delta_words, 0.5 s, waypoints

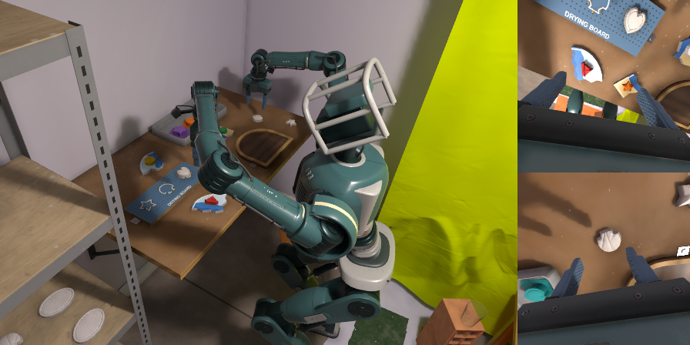R 50 847 1485, -1 100 0, 90 1 -43, 67. L -117 744 984, 0 100 0, 29 0 96, 110. Base. Camera 1765, 5 64 77, 100 -7 0

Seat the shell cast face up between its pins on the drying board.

R right 12 down 62 near 2 cw 1 close 6 L right 0 B500500500
